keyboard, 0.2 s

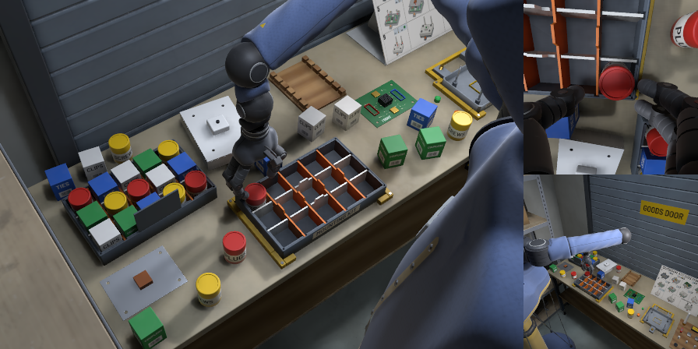R -10 1163 877, 1 100 0, -81 1 -58, 68, tips 0 -46 176, 15 44 178, -15 44 178. Base. Camera 1268, 0 79 61, 100 0 0

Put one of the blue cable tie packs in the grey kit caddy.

> d5 r15 w22 z4
